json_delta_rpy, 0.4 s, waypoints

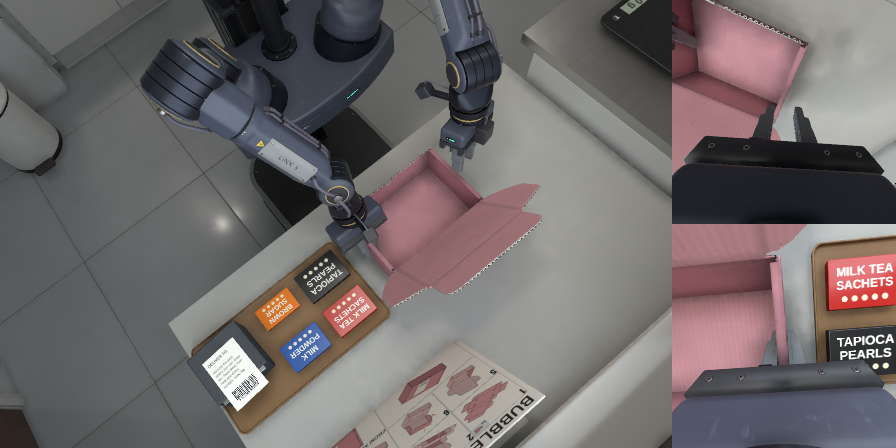R 513 -156 22, 38 -1 -93, 0 -100 1, 9. L 515 85 131, 17 -14 -98, -26 95 -18, 28. Base. Camera 821 -305 1051, -37 12 -92, 61 78 -14

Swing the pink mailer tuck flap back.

{"right": {"position": {"x": 0.8, "y": -0.1, "z": -7.0}, "rotation": {"roll": -0.2, "pitch": -0.7, "yaw": 0.0}, "grip": 0.00}, "left": {"position": {"x": 6.4, "y": 15.4, "z": 32.2}, "rotation": {"roll": -14.0, "pitch": 25.5, "yaw": 13.5}}}
